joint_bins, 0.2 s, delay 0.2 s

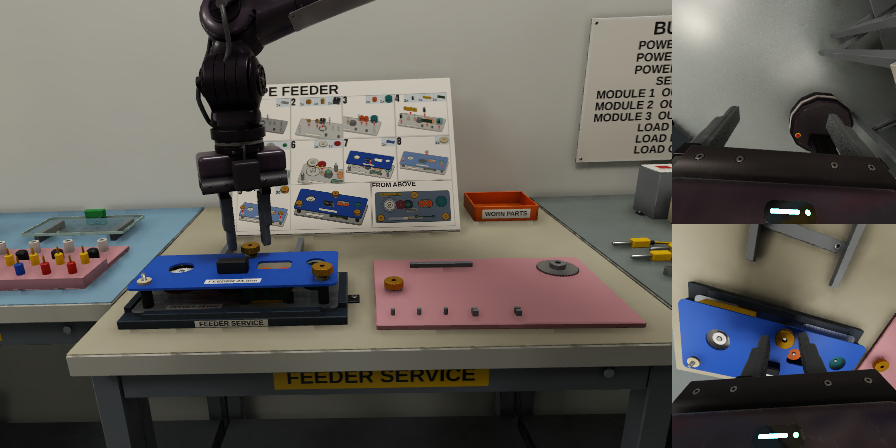R joints 58 24 -80 66 -74 -25 155, 510 -130 78, 0 0 -100, -49 -87 0, 36. L joints 74 58 -94 85 -71 -7 115, 487 356 157, 0 0 -100, 0 -100 0, 110. Torso joints 945. Base. Camera -14 278 307, 63 -71 -31, -76 -65 -4

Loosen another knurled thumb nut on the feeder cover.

128 127 128 127 128 128 127 82 128 128 128 127 128 128 128 255 128 128 128 128
